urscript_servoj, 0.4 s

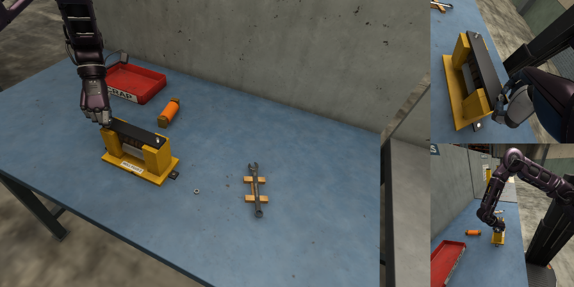R joints -12 117 -51 97 -38 66 9, 157 -484 121, 0 -1 -100, -71 70 -1, 7, tips 14 25 91, 15 53 92, 5 37 59, -8 34 53, -18 33 46. Torso joints 741. Base. Camera -326 -208 573, 34 -60 -72, -84 -54 5
servoj([-0.2124, 2.0437, -0.8984, 1.6895, -0.6588, 1.1605, 0.1579])
rq_move(231)
set_thumb([0.014, 0.025, 0.091])
set_index([0.015, 0.053, 0.092])
set_middle([0.005, 0.037, 0.059])
set_ring([-0.008, 0.034, 0.053])
set_little([-0.018, 0.033, 0.046])
set_torso([0.741])
set_base([0.000, 0.000, 0.0000])

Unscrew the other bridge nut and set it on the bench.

servoj([-0.0136, 2.0389, -1.2545, 1.6120, -0.0648, 1.0539, 0.4087])
rq_move(232)
set_middle([0.005, 0.037, 0.061])
set_ring([-0.008, 0.034, 0.055])
set_little([-0.018, 0.034, 0.049])
set_base([0.000, 0.000, -0.0006])
